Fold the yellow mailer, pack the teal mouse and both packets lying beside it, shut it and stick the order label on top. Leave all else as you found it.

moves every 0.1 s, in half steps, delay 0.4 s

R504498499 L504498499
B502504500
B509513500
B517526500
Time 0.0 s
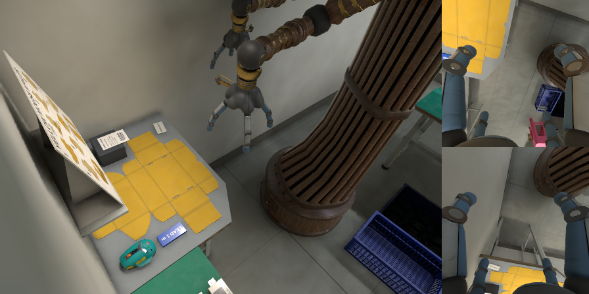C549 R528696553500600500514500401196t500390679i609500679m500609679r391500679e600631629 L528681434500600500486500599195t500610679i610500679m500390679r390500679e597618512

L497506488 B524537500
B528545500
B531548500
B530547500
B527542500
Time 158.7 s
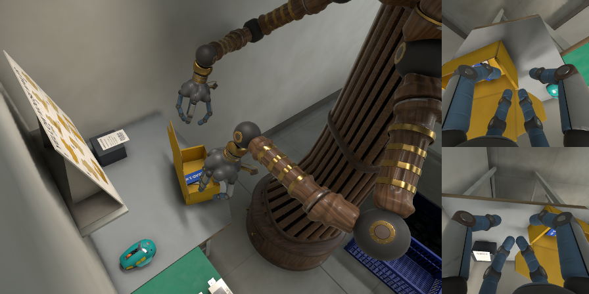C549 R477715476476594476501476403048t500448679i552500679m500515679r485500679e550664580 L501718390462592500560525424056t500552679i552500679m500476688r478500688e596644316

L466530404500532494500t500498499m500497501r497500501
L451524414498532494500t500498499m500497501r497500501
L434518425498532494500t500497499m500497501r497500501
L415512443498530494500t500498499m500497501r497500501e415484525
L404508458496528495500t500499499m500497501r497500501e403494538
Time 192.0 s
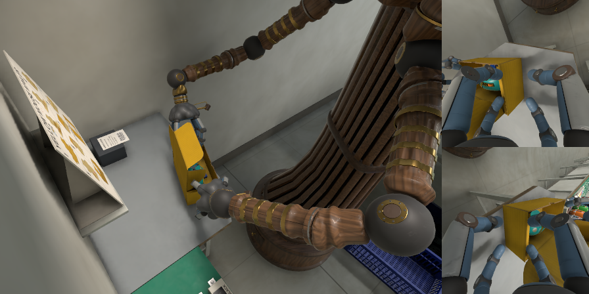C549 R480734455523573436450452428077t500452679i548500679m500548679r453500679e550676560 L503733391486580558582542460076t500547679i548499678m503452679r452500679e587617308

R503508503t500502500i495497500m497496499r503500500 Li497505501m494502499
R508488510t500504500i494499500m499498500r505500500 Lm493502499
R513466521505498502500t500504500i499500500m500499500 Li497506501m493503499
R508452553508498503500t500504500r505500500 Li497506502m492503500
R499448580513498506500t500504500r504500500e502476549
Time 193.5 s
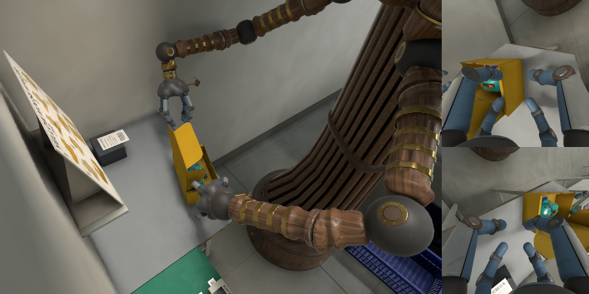C549 R464719475518585451454464419057t500462678i537500678m500538678r463500678e538661568 L503733391488579560581543460076t500547679i547499679m501452679r452500679e589619308

R552502486
R556504510e533526530 Li500508501
R555504515e536524531 Lm490504499
R558506505e534524521
R556504491 Li501508502m490503499
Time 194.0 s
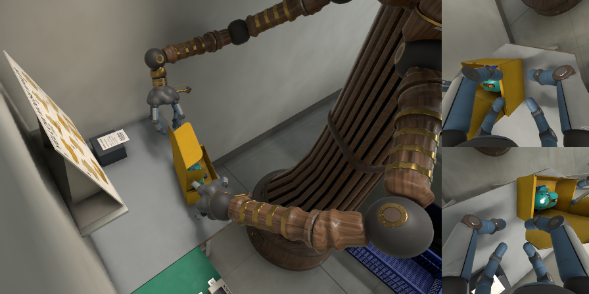C549 R461719462518587453454465418060t500460679i539500679m500539679r460500678e533659559 L503733391487579560581543460076t500547679i547499679m501452679r452500679e589619308

R555504476m503497499 Lm489503499
R545502463
R535502463m505497499 Li502508502
R512500497m505499500
R487500537
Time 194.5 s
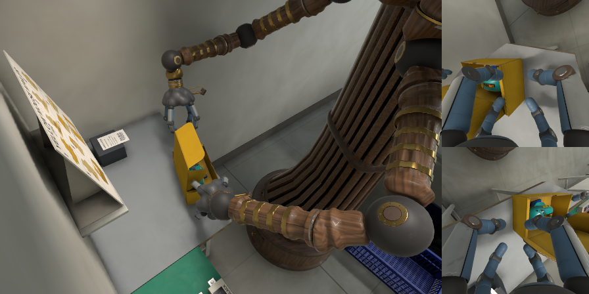C549 R474720463516587453454464419062t500460679i539500679m497542679r460500678e541665565 L503733391487579560581543460075t500547679i547500678m501453679r452500679e589619308

R455498561500496500500m503501501e483476517
R432498563500492500500e464462508 Li503508502m489503498
R413498534500486500500m499501500e438446475 Lm489503498
R406500496500482500500m498501500e417436438
R423496457500480500500
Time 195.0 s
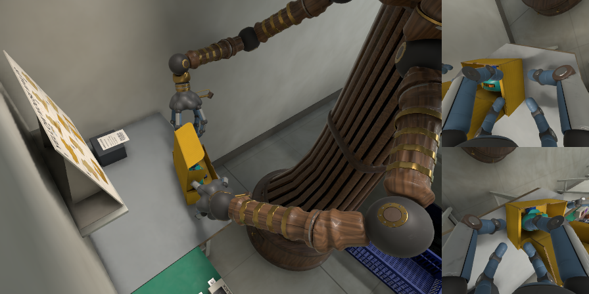C549 R480720460517587453454465418059t500460679i539500679m501538678r460500678e544667565 L503733391487579560581543460075t500547679i547500679m501452679r452500679e589619308

R451494436501482502500 Li504508502
R494498440498480501500m499500500 Lm489503499
R527500455496480500500
R536500460493482498500 Lm488503499
R527498459492486497500
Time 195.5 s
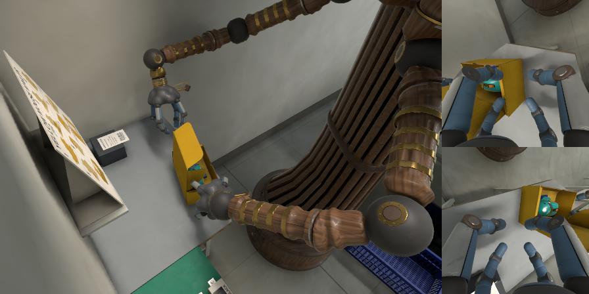C549 R458720465525586455465465413060t500460679i539500679m501540679r460500678e527654555 L503733391488579560581543460076t500547679i547500679m500452679r452500679e589619308

R518496458491490495500
R511496463493492494500i501501500 Li505508502
R506496478
R503496492497498499500i502502501
Ri502503501
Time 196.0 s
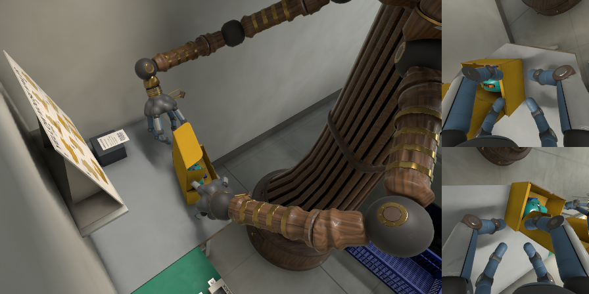C549 R462719451534583456480461410060t500460679i539499679m500540679r460500678e522651543 L503733391487579560581543460076t500547679i547500679m500452679r452500679e589619308

Ri503503501 Li505509502
R505500502
R515500505i503504501e502500510 Lm489504499
R527498509
R532500511i504503501
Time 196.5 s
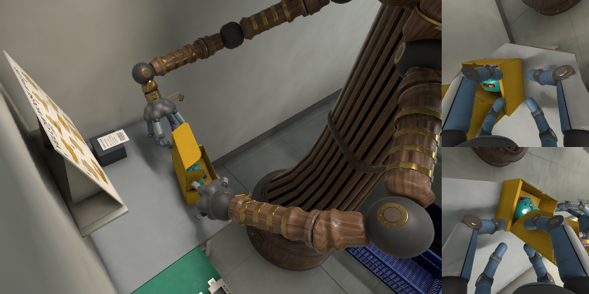C549 R463719446538581455483458411060t500460679i538498678m500540679r460500678e521650538 L503733391487579560581543460076t500547679i547500679m500452679r452500679e589619308

R535504512i504503501m503499500
R537510511i504503501m505499500 Lm488504499
R539518512
R539524512i503503501 L501516497498496501500
R537526511m508497500 L501518497506496504500i506508503m487506497
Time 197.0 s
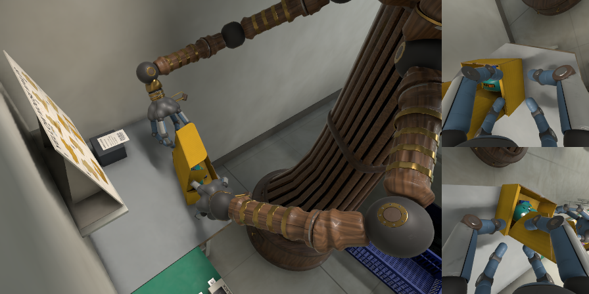C549 R468719447537581455483458411061t500460679i539500678m496541679r460500678e525654545 L503733391487579560581543460076t500547679i547500678m500452679r452500679e589619308

R526522505m508495499 L503520497511496506500i507508503m487506497
R515514500504496499500i501502501m509494499 L501522497514496507500
Rm510493499 L501520497510496509500m487507496
Rm510493499 L501518497505494507500i508508504
Ri500503500m510493499 L501516497500494504500m487508495
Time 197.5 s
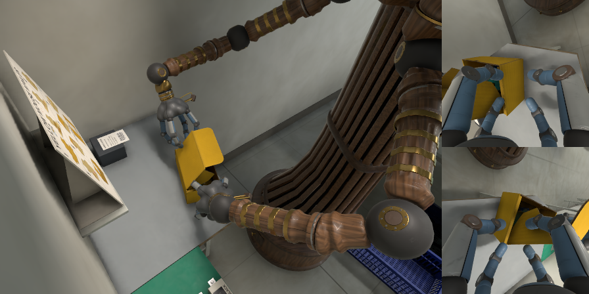C549 R475722451537580454482457411065t500460679i541500679m495544679r460500678e530659550 L503733391487576563580546462077t500547679i547500678m501451680r452500679e592624308

Ri499504500m509492499
Rm509492498 Lm487509495
Ri498504499
R506498500t500497500i501504499m508495497r497500500 Lm487510495
R503480507505504507500t500492500i508504499m508502498r491500501e498494518 Li508508504
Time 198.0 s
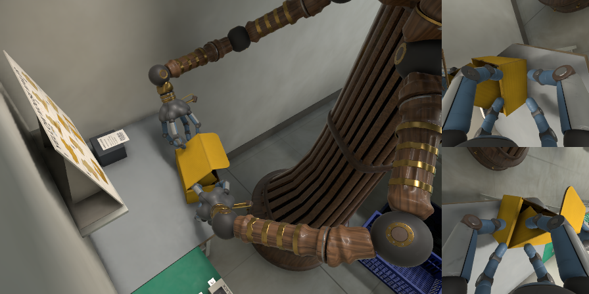C549 R476724451538581455482458411063t500460679i542499680m499542680r460500678e530660550 L503735392485566573578553468078t500547679i547500678m501450680r452500679e601637311

R498460516508510514500t500491500i513505499m506505498r490500500e504492537 Lm486511494
R496442523507514517500i514504500m503506499e509492546
R496432523505518517500i512502500m502505499e511494545
R501430519501520514500i503498501m501504500r499500500e514498542
R511430513497518510500i498497500m500503500e516502535 L501512502m488510496
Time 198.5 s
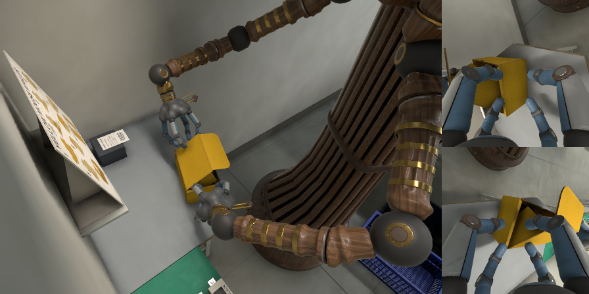C549 R476722451535582455482459411065t500457679i540500678m504541679r458500679e531660551 L503735391485566573578553468077t500547679i548500679m500451679r452500679e601637311

R518440497494518507500i496497500m494502501e518508525 Li506508502m489510496
R521454483494520507500m493501501
R526474468493520505500i498499500m494500501 Li506507502
R523490461495516504500 Lm490509497
R515498473496508501500
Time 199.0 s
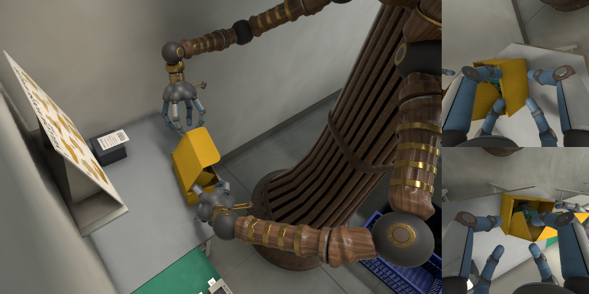C549 R476704455515587453473458413079t500451679i553502679m508549678r450500679e535659564 L503735391484566573578554469076t500547679i549500680m499452678r452500679e601637310

Li505506502
R501500502
Lm490508497
Li504506502
Lm491508498
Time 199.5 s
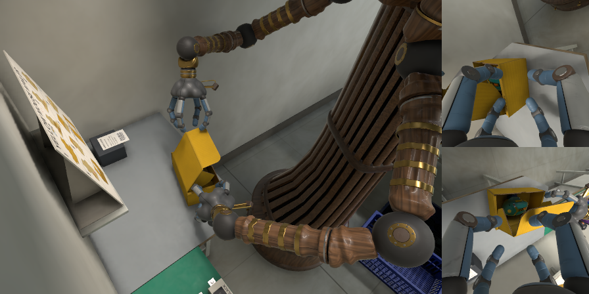C549 R481698448504585448462453420080t500451679i550500678m500550679r450500679e540664565 L503735391483566573578554469075t500547679i549501679m499453678r452500679e601637310

R501500502 Li504505502
R500502504 Li503505502
Li502504501
Li501503501
Lm492508498
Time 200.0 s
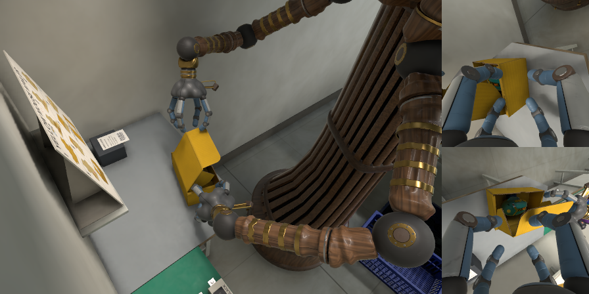C549 R481698448504585448462453420080t500451679i550500678m500550679r450500679e540664565 L503735391483567573578554469075t500547679i549501679m499453678r452500679e601637310

Ri500500501 Li500502500
R495504498500498500500 Li499502500
R482512492500494500500 Li499501500
R481524495500492500500i499499500 Li498501500m493508498
R494534500
R503542503 Li497500500
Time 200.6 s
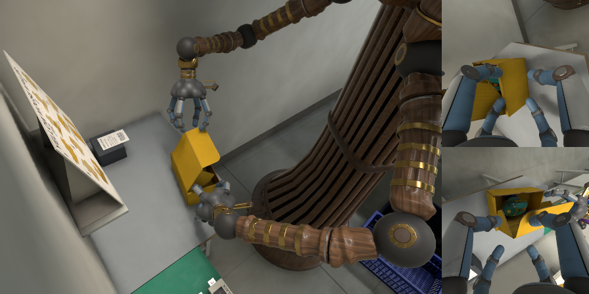C549 R481698448504585448462453420080t500451679i550500679m500550679r450500679e540664565 L503735391482567572578555469075t500547679i551502680m499452679r452500679e602637310

R501544504501500502500e510512498 Li496500500
R496544500i498499500e504506494 Li495500500m493508498
R490542497
R495540498i497499499 Li495500499
R503538503i496500499 Li494500499m494508497
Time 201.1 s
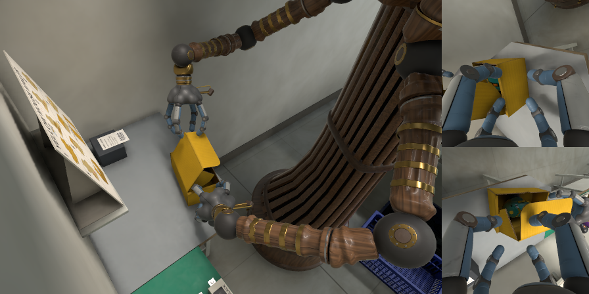C549 R478707447507585448465453419080t500451679i551500679m500550679r450500679e540666562 L503735391482567572578555469076t500547679i551501679m499452679r452500679e602637310

R511536506 Li494499499
R514534507i495500499 Li493499499m495508498
R511530506i494500499 Lm495509498
R514528507
R516528509i493501499 Li494500499
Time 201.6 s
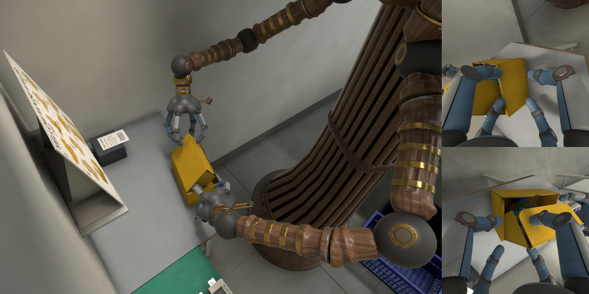C549 R477716447507585448466453419080t500451679i552499679m500550679r450500679e542668561 L503735391482567572578555469076t500547679i550501679m499452679r452500679e602637310

R518526508m501495499 Lm495510498
R514520507i493503499m501493499
Rm501491499 Li494499499m496510498
R505508502m502489499
Ri495504498m502488498
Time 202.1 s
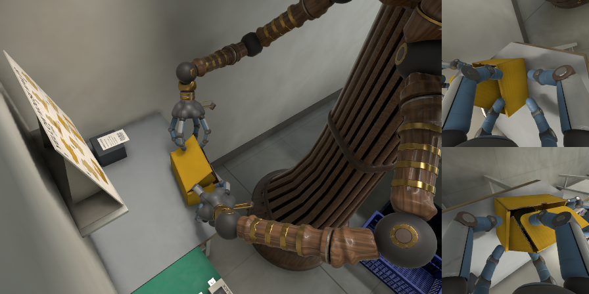C549 R481724448506585447466452419085t500451679i551498679m499555679r450500679e549674562 L503735391481567572578555469076t500547679i548500679m499451679r452500679e602637310

Rm502486498
Ri495505498m503485498
R505506502505498491500m503484498 Li497499500
R508508503510498483500i496505499m503483497e463476487
R509510505514500475500i496505499e451468479 L501504502
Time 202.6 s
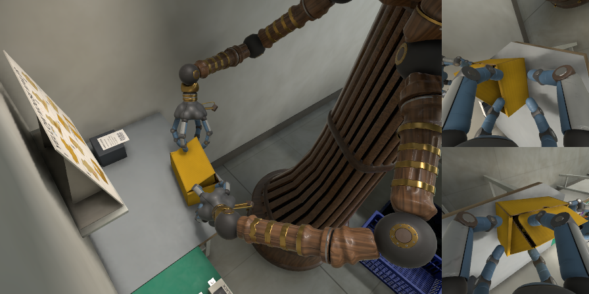C549 R483726449506585447466452420086t500451679i549498679m499556680r450500679e550675562 L503735391481567572578555469076t500547679i547500679m500452679r452500679e602637310

R508510503517500472500m504482496 L502496499i498500500m496510497
R503512501515498473500i497504499m503481496 L504490494i499500500m496510497e489478494
R500516500514498475500m502480495 L506486489i502500500e493476492
R499520498510498487500i495505499m500479495 L508482482i503500500
R499524496506498500500m497478495 L508480477m498509496
